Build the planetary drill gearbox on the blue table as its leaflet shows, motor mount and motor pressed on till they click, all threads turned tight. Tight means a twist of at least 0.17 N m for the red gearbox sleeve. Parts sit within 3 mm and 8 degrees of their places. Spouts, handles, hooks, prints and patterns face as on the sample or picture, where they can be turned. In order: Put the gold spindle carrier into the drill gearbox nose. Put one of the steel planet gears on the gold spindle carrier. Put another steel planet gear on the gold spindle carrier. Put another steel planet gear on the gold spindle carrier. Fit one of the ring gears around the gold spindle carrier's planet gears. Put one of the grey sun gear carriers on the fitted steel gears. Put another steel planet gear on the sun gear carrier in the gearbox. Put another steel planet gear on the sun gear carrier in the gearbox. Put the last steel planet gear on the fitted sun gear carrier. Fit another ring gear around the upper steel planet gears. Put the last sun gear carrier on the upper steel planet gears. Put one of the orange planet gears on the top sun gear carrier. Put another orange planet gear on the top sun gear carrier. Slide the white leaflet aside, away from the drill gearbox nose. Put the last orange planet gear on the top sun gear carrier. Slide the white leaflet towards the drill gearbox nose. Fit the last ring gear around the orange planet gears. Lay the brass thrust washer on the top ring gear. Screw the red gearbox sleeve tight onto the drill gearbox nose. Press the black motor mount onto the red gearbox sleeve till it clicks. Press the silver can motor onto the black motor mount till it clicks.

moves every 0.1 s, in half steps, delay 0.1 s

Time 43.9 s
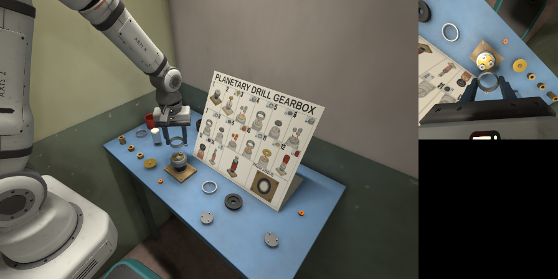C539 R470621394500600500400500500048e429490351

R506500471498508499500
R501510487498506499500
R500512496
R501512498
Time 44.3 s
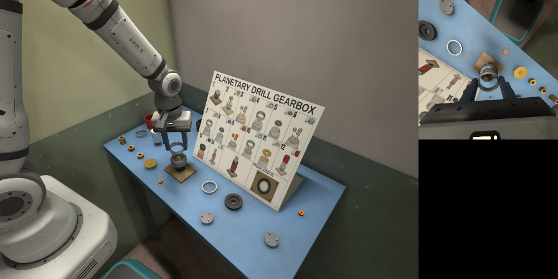C539 R471621387500600500400500506048e429489347

R500510500
R499508502
hold
R500500500
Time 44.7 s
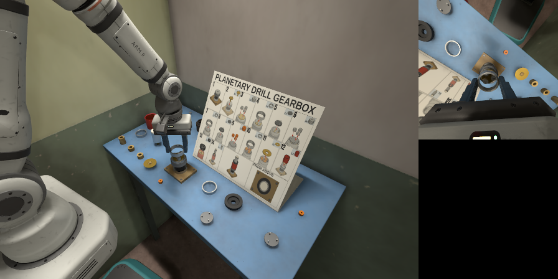C539 R471623387500600500400500506048e430490348

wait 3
R500506500
R500512500
R499516502
R500518500
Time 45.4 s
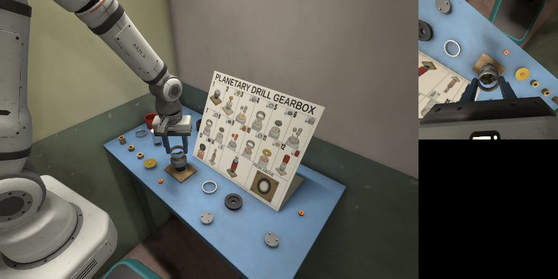C539 R471624387500600500400500506048e431490349

R500518500
R500514500
R498510499
R498508499
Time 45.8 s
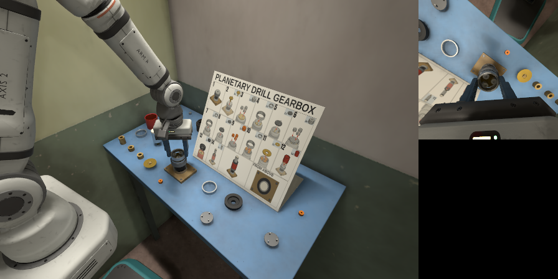C539 R471628387500600500400500506048e433492351

hold
hold
hold
R500500500500500500511
hold
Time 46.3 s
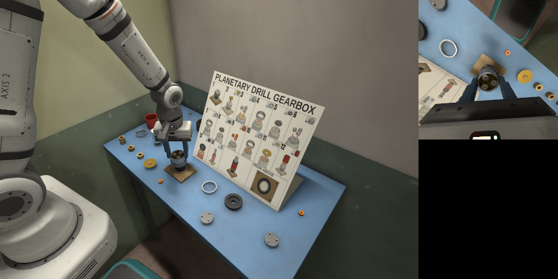C539 R471629387500600500400500506048e434492352

hold
hold
hold
hold
R500492500
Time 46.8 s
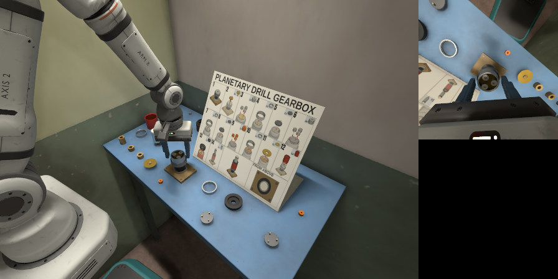C539 R471629387500600500400500506059e434492352

R500480500
R505474491
R511476478
R520488458
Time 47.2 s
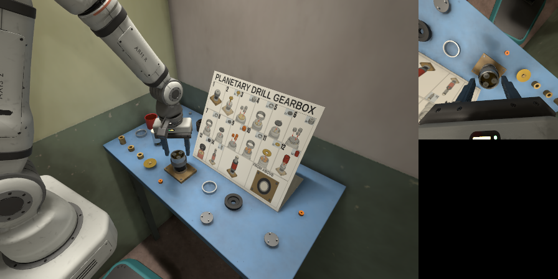C539 R472625386500600500400500506059e432491350

R530506434
R540520417500500500490
R546524408
R546526404
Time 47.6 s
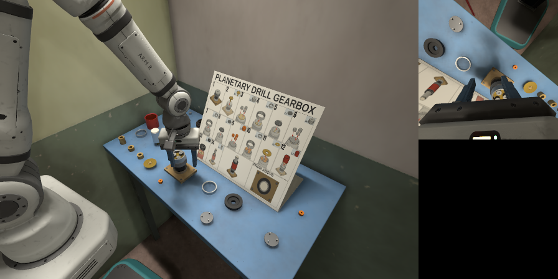C539 R478627372500600500400500506058e435490344

R547526402
R546526404
R547524407
R540526417
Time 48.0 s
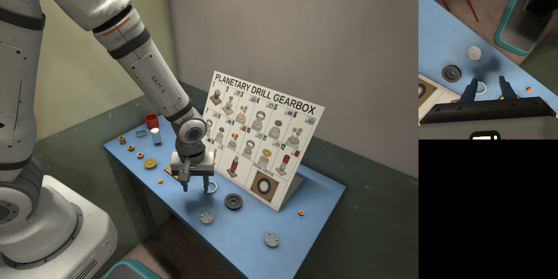C539 R488632351500600501400500506049e444492336

R534528432
R522526455
R511524478
R504516493
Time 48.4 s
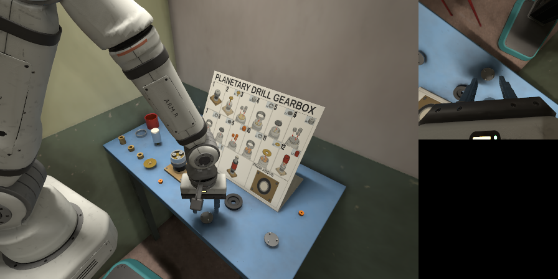C539 R494638339500600501400500506049e452496330

R501508498
hold
hold
hold
hold
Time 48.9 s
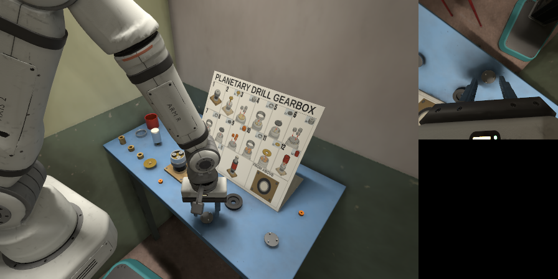C539 R494640338500600500400500506049e454497330

R499506502
R499514502
R499522502
R500524500
R500520500
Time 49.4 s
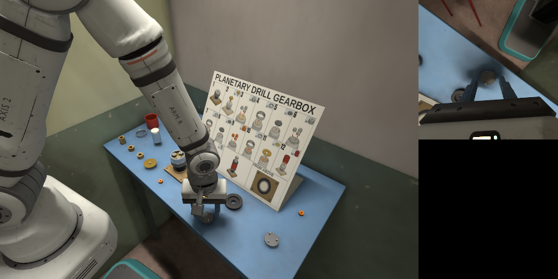C539 R494642338500600500400500506049e456498331

R500514500
hold
hold
R500500500
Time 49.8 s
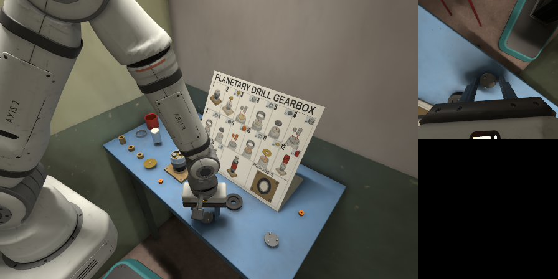C539 R494646338500600500400500506049e459501332

R500500500500500500485
hold
hold
hold
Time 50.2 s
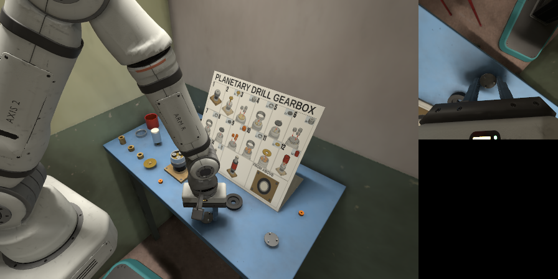C539 R494646338500600500400500506037e459501332

hold
R500500500500500500496
R500492500
R500480500
R495466509
R488456523500502500500
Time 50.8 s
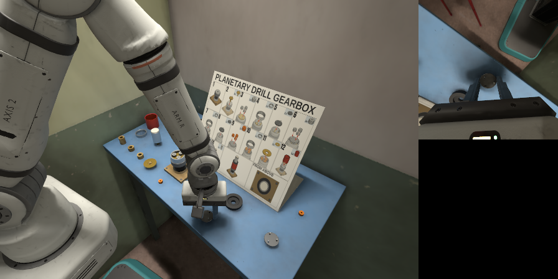C539 R494643339500600500400500506037e458499331

R478454545499504502500
R468458569500504500500
R460462586500504500500
R454462592502504501500
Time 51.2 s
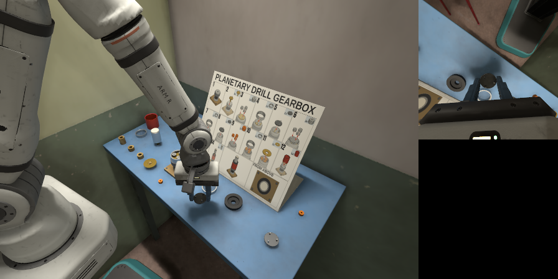C539 R489634350501600500400501509037e448494335

R453462593502506501500
R453462593502506501500
R456462593502504501500
R458464589502504501500
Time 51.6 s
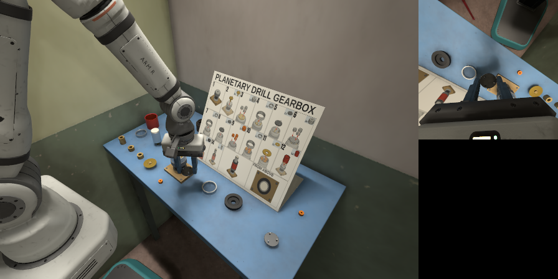C539 R479626370500600500401500513037e436490341

R463468578502506501500
R469474563502506501500
R480486544502504501500
R487502525500504500500
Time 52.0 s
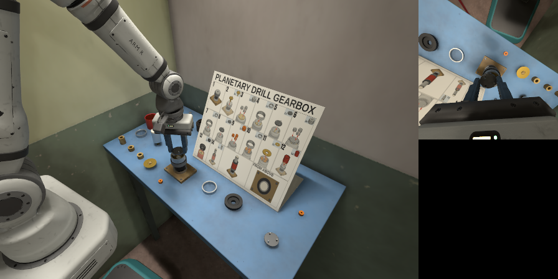C539 R472620385500600500401500516037e429488345

R495512513
R500512504
R500510500
R500510500
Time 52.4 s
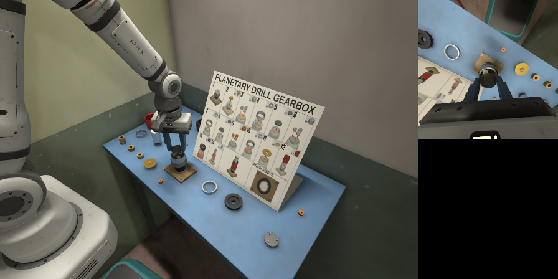C539 R471622387500600500402500518037e429489348

R500506500
hold
hold
R500500500
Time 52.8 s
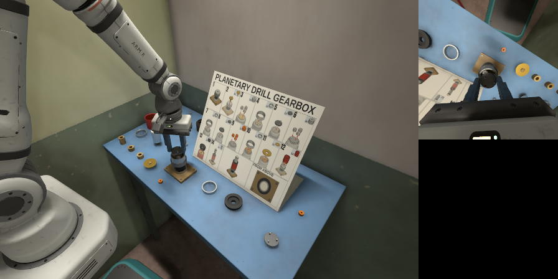C539 R471623387500600500402500518037e430490349

hold
hold
hold
R501504498
R501508498
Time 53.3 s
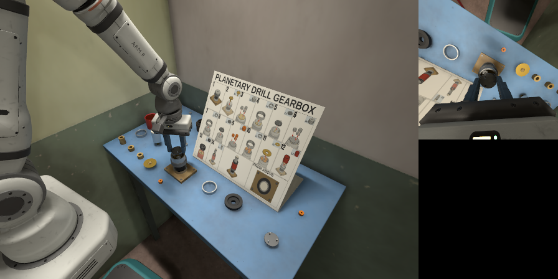C539 R471623387500600500402500518037e430490349

R501512498
R498514499
R500512500
R500508500
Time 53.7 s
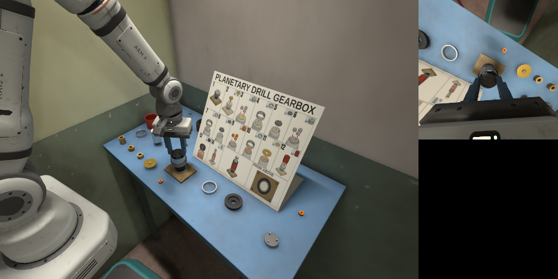C539 R471625387500600500402500518037e432491350

hold
hold
hold
R500500500500500500510
R500500500500500500508
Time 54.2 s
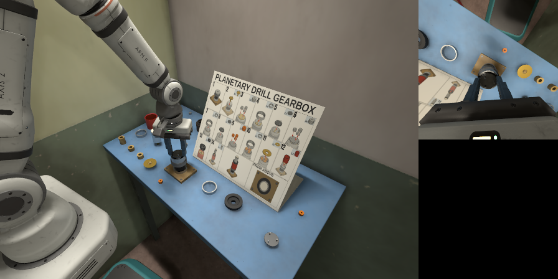C539 R471626387500600500402500518037e432491351

hold
hold
R500492500
R500482500
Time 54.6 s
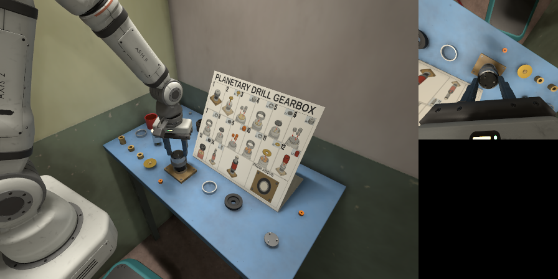C539 R471626387500600500402500518045e432491351

R497468505500496500500
R495458513500490500500
R486468531500484500500
R477492554500478500500
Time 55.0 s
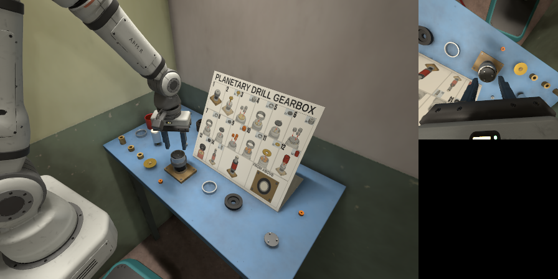C539 R470619389500600500401500513045e429489348

R473516577499476502479
R478528592499474502500
R492534595500474500500
R509538594503474499500
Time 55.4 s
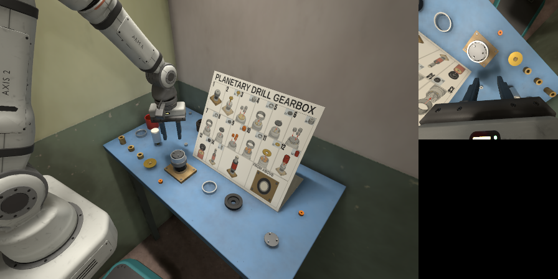C539 R465623406500600499400500495035e428492356

R526540581502474501500
R541542560502476501500
R537548539500476500500
R524554519501474498500
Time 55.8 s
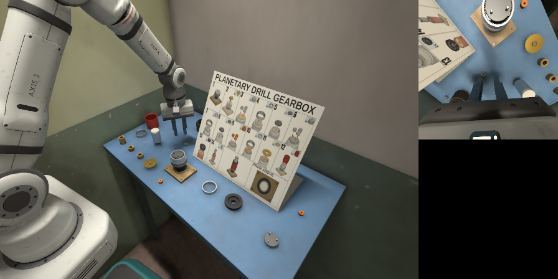C539 R472632421500600500403500477024e435502370

R511550509501478498500
R505534503503482499500
R502518501502488501500
R499506497500496500500
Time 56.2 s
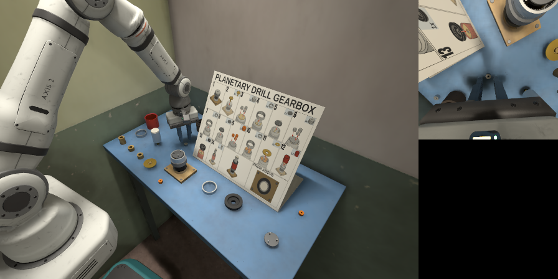C539 R474641423500600500408500462024e440509376

hold
hold
R500500500
hold
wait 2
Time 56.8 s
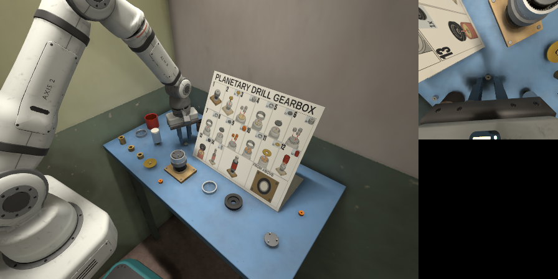C539 R474641423500600500408500461024e440509376

R500506500
R500516500
R502524501
R502528501
R501524498
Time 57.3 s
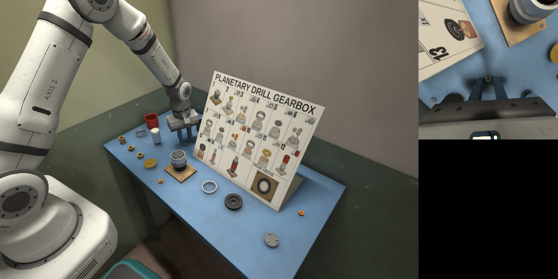C539 R474644423500600500408500462024e441511378

R501516498
R500508500
hold
hold
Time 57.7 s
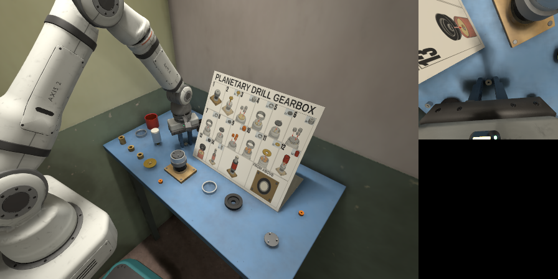C539 R474648423500600500408500462024e442513379

R500504500500500500485
hold
hold
hold
R502504501
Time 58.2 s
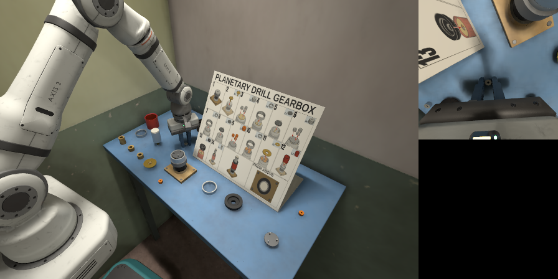C539 R474648423500600500408500461017e442513379

hold
R500502500501500498496
R500492500500500500504
R500478500500500500500
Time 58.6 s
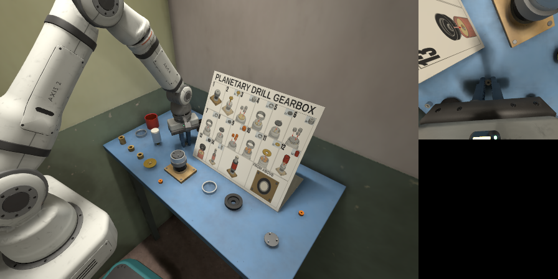C539 R474648423500600500408500462013e442513379

R498456499
R493442496500502500500
R486446489500504500500
R480454479500504500500
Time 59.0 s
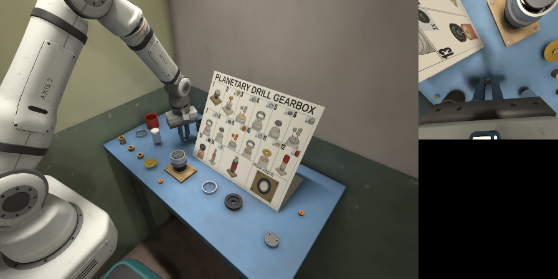C539 R473638423500600500407500462013e439508376

R480454460500504500500
R485448440500506500500
R492444423500506500500
R499444416499504502500
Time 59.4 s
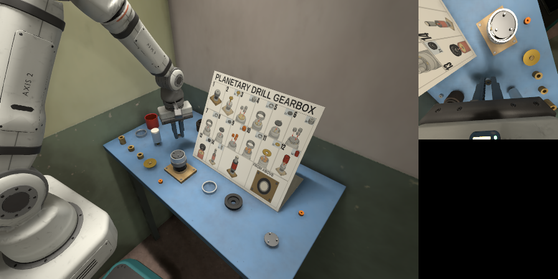C539 R470628413500600501406501466013e434499366

R505444414499504502500
R508448416497506501500
R510454425498506499500
R509464435498504499500
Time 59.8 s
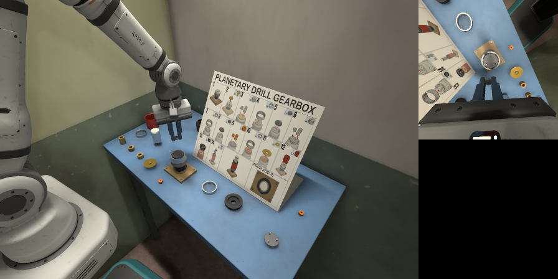C539 R470616395500600500405500469013e428490351

R506486450500504500500
R504508465500504500500
R503520483
R501522494497502501500
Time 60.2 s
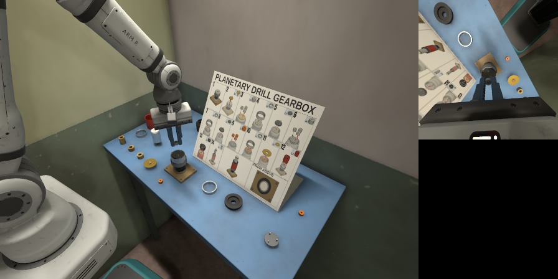C539 R472615385500600501404500472013e425487343

R500518500
R502512501
R500510500
R500508500
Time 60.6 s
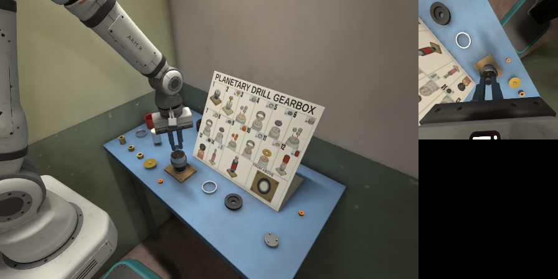C539 R472618385500600499404500473013e428488345

hold
hold
hold
R500500500
hold
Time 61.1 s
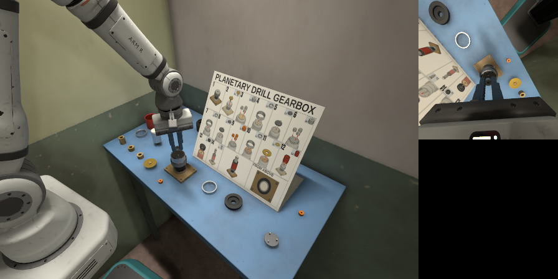C539 R472619385500600499404500473013e428488346

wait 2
R500506496
R501514494
R501518494
R499516497
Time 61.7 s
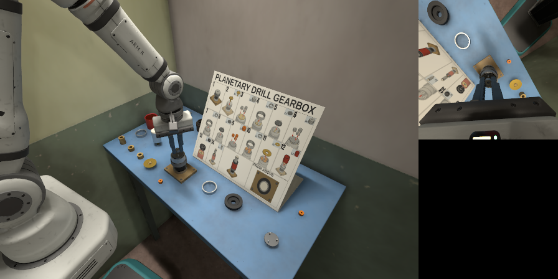C539 R472621384500600500404500473013e429489346

R498514499
R500512500
R500512500
R500510500
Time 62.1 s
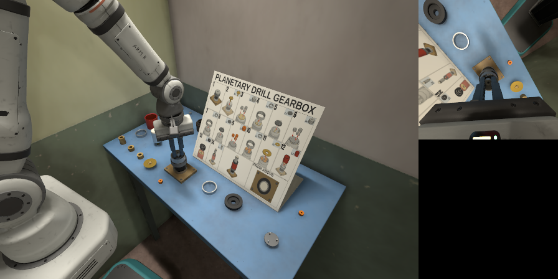C539 R472624384500600499404500473013e431490348

R500508500
R500506500
hold
hold
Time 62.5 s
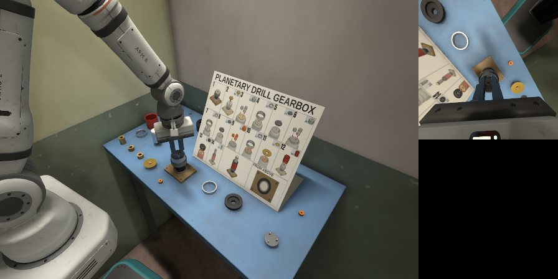C539 R472626384500600499404500473013e432490349

hold
R500500500501500498511
hold
hold
hold
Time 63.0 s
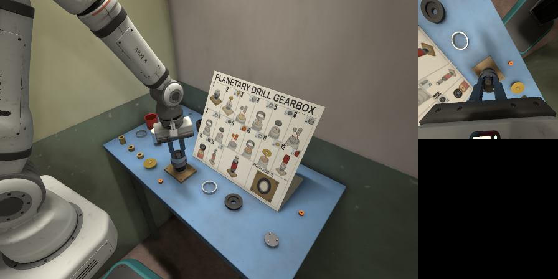C539 R472626384501600500404501473024e432490349

R500492500
R500480500
R499466506502506501500
R497458524503514502500
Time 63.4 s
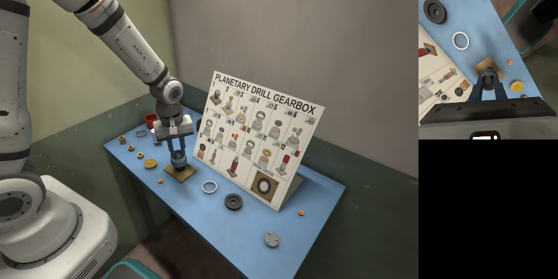C539 R472623384500600500404500473024e431490348

R494468550503524502500
R490488578506534501500
R487506599509540501500
R486512608509540501500
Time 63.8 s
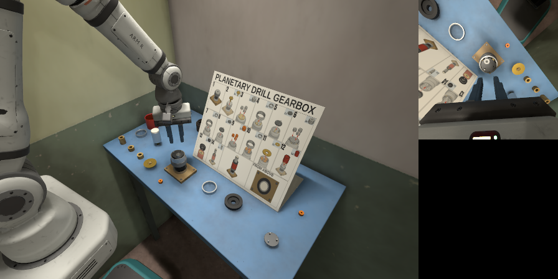C539 R470618397500600504400500493024e428489348

R490514610509540501500
R493516613509540501500
R498520613508540498500
R503522611508540498500
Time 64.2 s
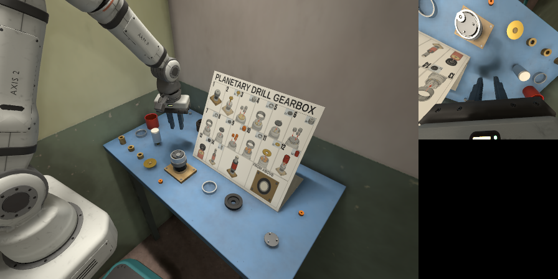C539 R469621420502600509403500522024e430495361

R506524611508540498500
R511526609509540496500
R511528609509540496500
R513528610509540496500
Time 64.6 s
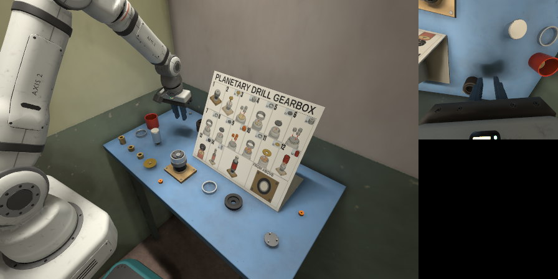C539 R470627444508599512413500550024e432504375

R514528609508536495500
R512526608505528496500
R512524600504518498500
R511522591
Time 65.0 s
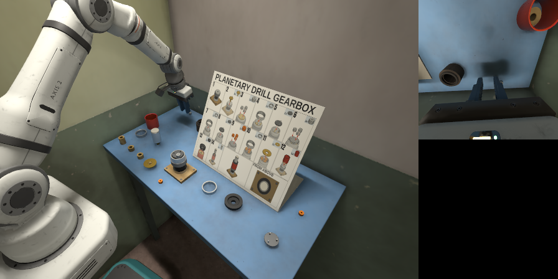C539 R473633467513598513428500569024e433518389

R511518572
R508512554
R507510532
R504516516
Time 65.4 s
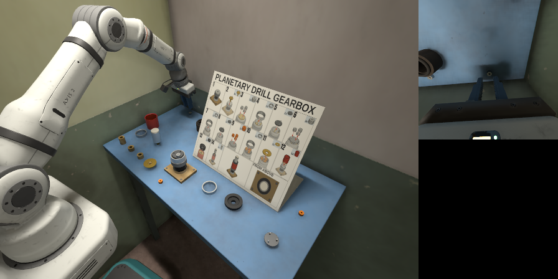C539 R475636481514598514429500570024e434531399

R502520504
R502522501
R500516500
R500508500
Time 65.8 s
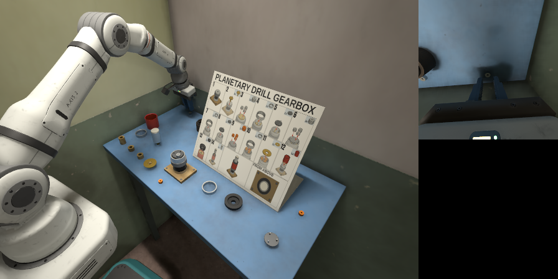C539 R476641482514598514429500570024e435535401

hold
hold
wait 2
R500506500
R501514498
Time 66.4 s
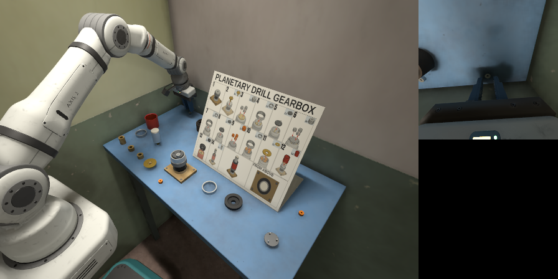C539 R476641482514598514429500570024e435535401

R501524498
R501528498
R501524498
R501514498
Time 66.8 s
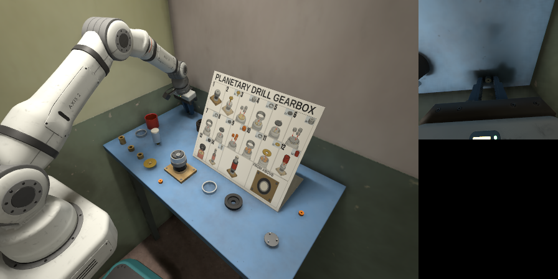C539 R476646482514598514429500570024e435538402

R498506499
hold
hold
R498504499500500500485
hold
